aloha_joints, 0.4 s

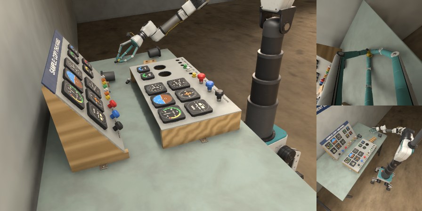R joints 8 55 -28 48 -19 28 -108, 610 -645 814, 85 12 -51, -51 -7 -86, 13, tips 0 -14 199, 11 5 199, -12 4 199. Torso joints 460. Base. Camera 1015 845 1392, -34 -78 -53, -89 44 -8
[0.145, 0.962, -0.487, 0.834, -0.328, 0.488, -1.877, 0.07, 0.000, -0.014, 0.199, 0.011, 0.005, 0.199, -0.012, 0.004, 0.199, 0.460, 0.000, 0.000, 0.000]

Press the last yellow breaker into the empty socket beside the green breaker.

[0.082, 1.011, -0.459, 0.931, -0.324, 0.442, -1.831, 0.00, 0.000, 0.003, 0.194, -0.008, -0.005, 0.190, 0.008, -0.005, 0.190, 0.460, 0.000, 0.000, 0.000]
